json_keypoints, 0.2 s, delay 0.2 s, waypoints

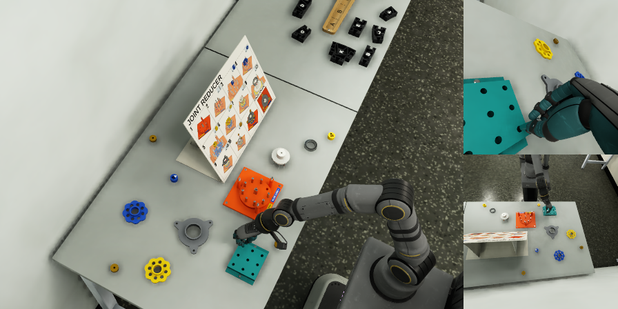R 517 118 58, 0 0 -100, 86 51 0, 1, tips 13 33 105, 18 47 105, 3 45 106. Base. Camera 342 688 1598, 20 -47 -86, -89 -46 4
{"arm": {"points": [517.1, 117.8, 178.1, 508.5, 112.8, 58.1, 526.4, 123.3, 58.2], "thumb": [12.8, 32.7, 104.9], "index": [18.2, 46.9, 105.2], "middle": [2.9, 45.4, 106.0]}, "base": [0.0, 0.0, 0.000]}

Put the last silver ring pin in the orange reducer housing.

{"arm": {"points": [516.8, 118.0, 241.0, 508.3, 113.2, 121.0, 525.6, 123.3, 121.1], "thumb": [12.8, 35.2, 104.2], "index": [18.0, 45.6, 104.8], "middle": [3.1, 43.9, 105.4]}, "base": [-0.1, 0.4, 0.001]}
